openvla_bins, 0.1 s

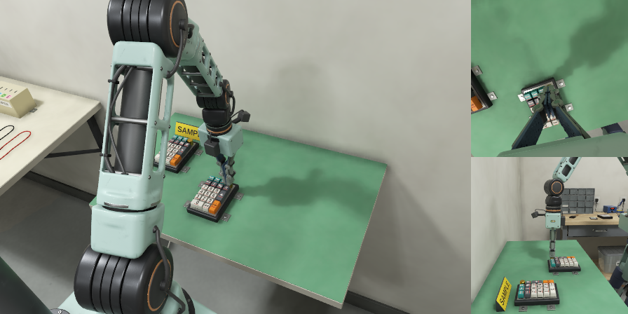R -20 57 1095, 10 71 69, 84 31 -45, 0. Base. Camera 847, -10 -72 -69

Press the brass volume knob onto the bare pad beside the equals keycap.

128 128 128 128 128 128 0 128 128 128
